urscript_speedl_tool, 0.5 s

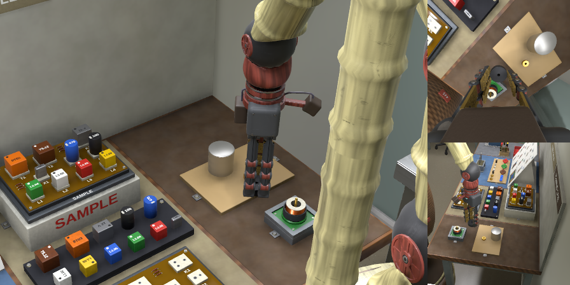R 103 820 966, 0 100 1, 5 -1 100, 40. Camera 1744, 2 61 79, 100 -3 0

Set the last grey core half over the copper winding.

speedl(in_tool([-0.123, -0.047, -0.026, 0.01, 0.01, 0.00]), a=5)
rq_move(186)
